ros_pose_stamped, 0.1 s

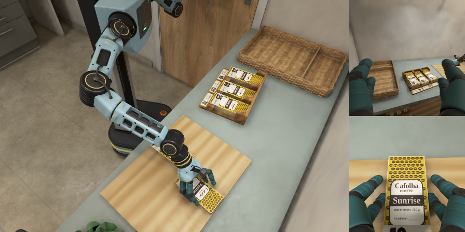R 495 -659 856, 53 -30 -79, -49 -87 0, 78, tips 19 -47 131, 19 47 131, -19 44 132, -19 -44 132. L 355 272 1227, 75 -66 -7, -65 -76 5, 112, tips 19 66 131, 19 -66 131, -19 -66 131, -19 66 131. Base. Camera 471 -986 1687, -13 60 -79, 98 22 0
right_pose: {position: {x: 0.4948, y: -0.6588, z: 0.8555}, orientation: {x: 0.915, y: -0.240, z: 0.313, w: 0.082}}
right_gripper: {position: 0.0784}
right_thumb: {thumb_x: 0.0186, thumb_y: -0.0472, thumb_z: 0.1311}
right_index: {index_x: 0.0186, index_y: 0.0474, index_z: 0.1314}
right_middle: {middle_x: -0.0186, middle_y: 0.0439, middle_z: 0.1317}
right_ring: {ring_x: -0.0186, ring_y: -0.0439, ring_z: 0.1317}
left_pose: {position: {x: 0.3549, y: 0.2722, z: 1.2275}, orientation: {x: 0.692, y: -0.239, z: 0.631, w: 0.255}}
left_gripper: {position: 0.1117}
left_thumb: {thumb_x: 0.0186, thumb_y: 0.0661, thumb_z: 0.1310}
left_index: {index_x: 0.0186, index_y: -0.0662, index_z: 0.1310}
left_middle: {middle_x: -0.0186, middle_y: -0.0662, middle_z: 0.1310}
left_ring: {ring_x: -0.0186, ring_y: 0.0662, ring_z: 0.1310}
base: {forward: 0.0000, left: 0.0000, turn_left: 0.000}

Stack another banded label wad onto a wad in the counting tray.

right_pose: {position: {x: 0.4954, y: -0.6578, z: 0.8822}, orientation: {x: 0.915, y: -0.240, z: 0.313, w: 0.082}}
right_gripper: {position: 0.0779}
right_thumb: {thumb_x: 0.0186, thumb_y: -0.0469, thumb_z: 0.1312}
right_index: {index_x: 0.0186, index_y: 0.0470, index_z: 0.1315}
right_middle: {middle_x: -0.0186, middle_y: 0.0333, middle_z: 0.1318}
right_ring: {ring_x: -0.0186, ring_y: -0.0333, ring_z: 0.1318}
left_pose: {position: {x: 0.3548, y: 0.2721, z: 1.2275}, orientation: {x: 0.692, y: -0.239, z: 0.632, w: 0.255}}
base: {forward: -0.0001, left: 0.0000, turn_left: 0.000}
